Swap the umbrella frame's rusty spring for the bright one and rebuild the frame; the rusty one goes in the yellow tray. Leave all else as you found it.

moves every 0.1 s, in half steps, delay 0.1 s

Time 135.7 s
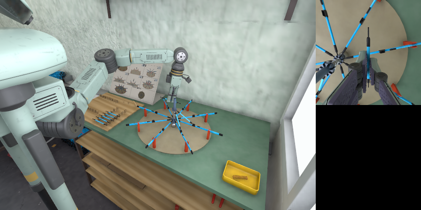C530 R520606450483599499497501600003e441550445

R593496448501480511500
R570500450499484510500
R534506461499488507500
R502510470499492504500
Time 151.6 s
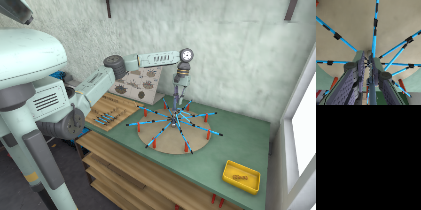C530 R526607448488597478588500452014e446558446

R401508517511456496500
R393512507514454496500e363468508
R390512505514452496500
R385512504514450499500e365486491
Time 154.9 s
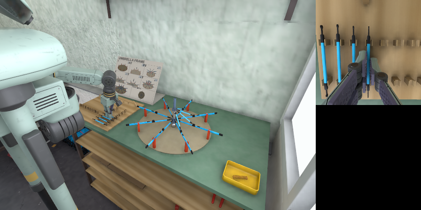C530 R426633452483598511554500584004e351558423

hold
R500498500
R500488500
R503476500
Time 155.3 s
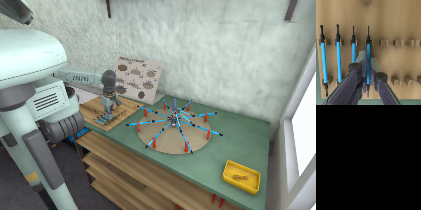C530 R426632452483598511554500584003e351558422

R513454501500502497500
R528438501498506496500
R558434503495514493500
R587444504491522489500
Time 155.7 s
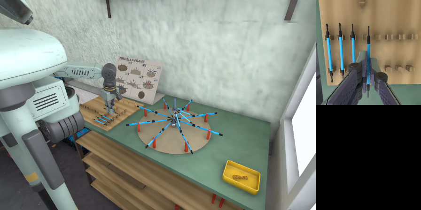C530 R432620452486598511558499581003e353553424

R607458505488528487500
R619468506488530487500
R625478505486532485500
R622482506486532485500
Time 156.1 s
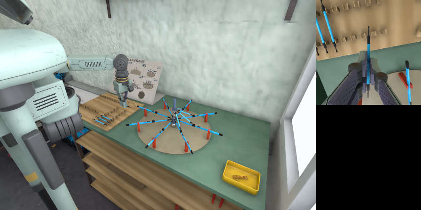C530 R456613454496600503574501567003e369554437

R621482504485530487500
R621482504486530488500
R624482504484530488500
R624482504484532488500
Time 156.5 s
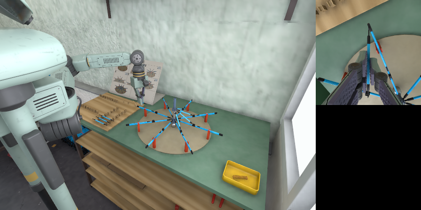C530 R481609454504600492587501550003e390558448

R622484506484532488500
R619484503484530491500
R609486499485526493500
R595490495488522495500
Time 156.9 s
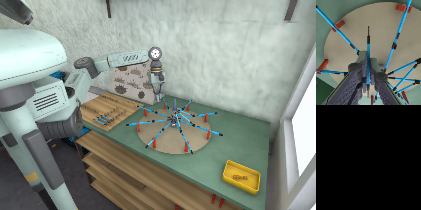C530 R503606455506598479595501532003e408561452

R568498485493516496500
R546502474495510496500
R525508471497504497500
R511508478498502499500
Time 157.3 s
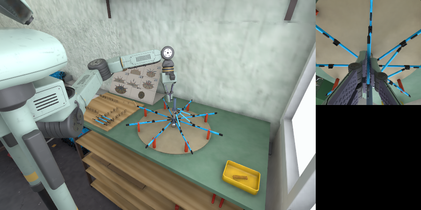C530 R516606450506596473598500522003e425564452

R502506489
hold
hold
R500500500
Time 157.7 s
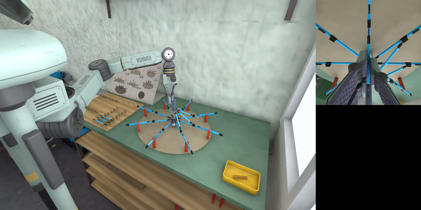C530 R517606449506596473598500521003e425564452

R501502498
R503510497
R501520496
R501526496
R501526496
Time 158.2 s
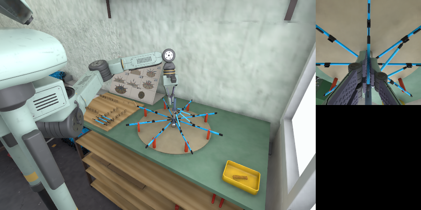C530 R517609448506596473598500521003e425566453

R501524496
R501522496
R501516498
R501514498
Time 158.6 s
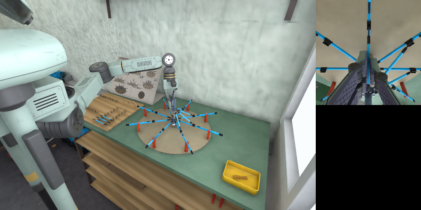C530 R517614447506596473598500521003e424568453

R500512500
R500508500
R500504500
hold
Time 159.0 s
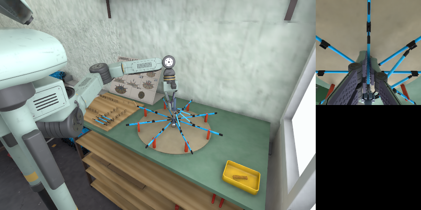C530 R517616447506596473598500522003e424569453

hold
hold
R500500500500500500510
R500500500500500500508
hold
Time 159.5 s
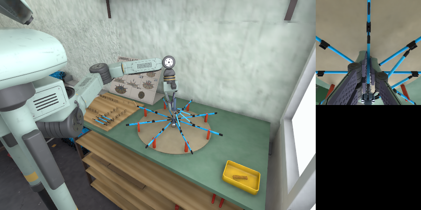C530 R517616447506596473598500522011e424569453

hold
R500494500
R499484502
R495470503500498500500
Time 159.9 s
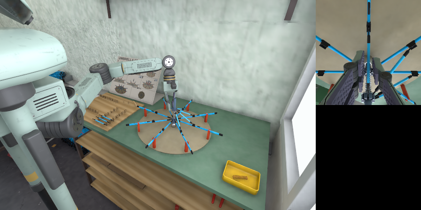C530 R517615447506596473598500522014e424569453

R488458505503496500500
R468462504504492501500
R441480501509486502500
R411498502512480505500
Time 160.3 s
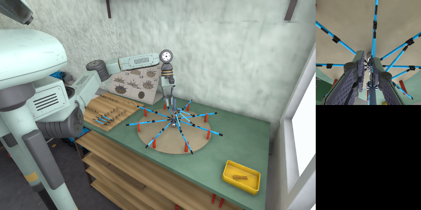C530 R512608448507597476597500526014e421565453

R391508501516474506500
R378516500516472506500
R375520500516470509500
R371520499515470510500
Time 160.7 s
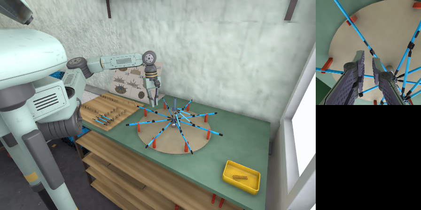C530 R490610448507599488590499543014e399561451

R372520498515470510500
R372520498514470512500
R372520500514468515500
R375520500514470515500
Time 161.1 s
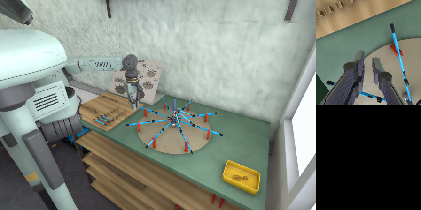C530 R460615448500600501577499564014e370557439

R374520499514470515500e411478428
R377520499511470515500
R385522498509472514500
R401524498508476512500
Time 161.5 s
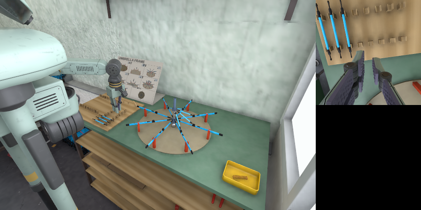C530 R438619447491599508564499577014e357554427

R419526499506482511500
R445524500505488510500
R473524500503494505500
R490518499500496503500
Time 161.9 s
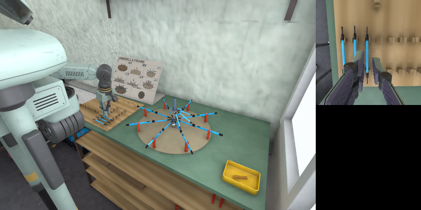C530 R423625447483598512554499584014e347554416

hold
R500502500
hold
hold
R502512501
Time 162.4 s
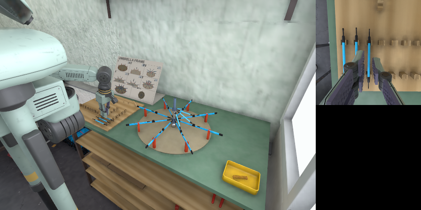C530 R423626447482598511554500584014e347554416

R502524501
R500528500
R498526499500502500500
R500520500
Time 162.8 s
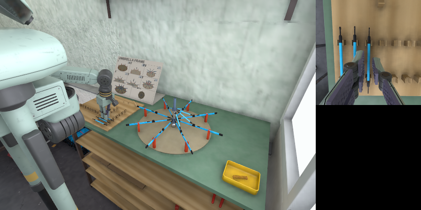C530 R423631447482598511554500584014e347557418

R500514500500500500486
R502506501
hold
hold
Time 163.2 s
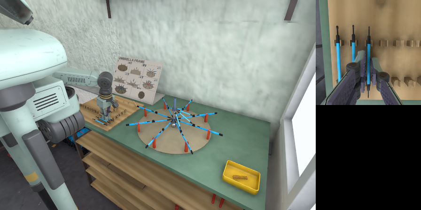C530 R423633447482598511554500584004e347558418

hold
hold
R500498500
R500490500
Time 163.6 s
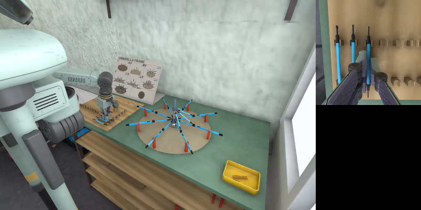C530 R423633447482598511554500584003e347557418

R503478500
R517462499500500497500
R535450499497500495500
R565450498492500491500
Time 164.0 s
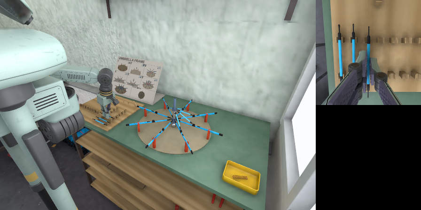C530 R426625447484598511554499584003e349555419

R592454498489500485500
R609460497489500482500
R617466496489500482500
R620470496487500481500
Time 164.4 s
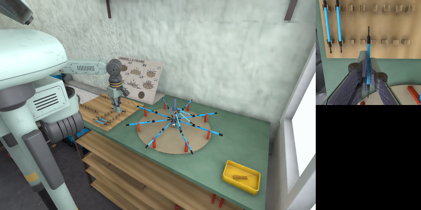C530 R447617446495600503554500584003e361553431

R623470496489500480500
R620472496489500480500
R620472496489500480500
R622472497489500480500
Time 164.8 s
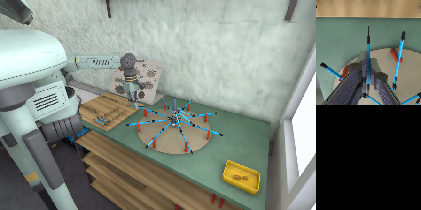C530 R469611446506600495554501584003e373554439

R619472497489500480500
R613476495490500481500
R600482492490500484500
R580492487495500488500
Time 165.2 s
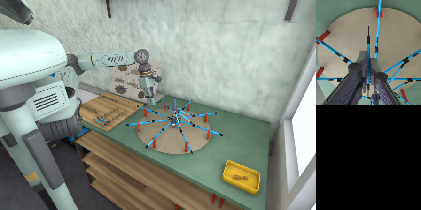C530 R496605444520597486554501584003e394557448

R561502484
R540508484
R525508487500498497500
hold
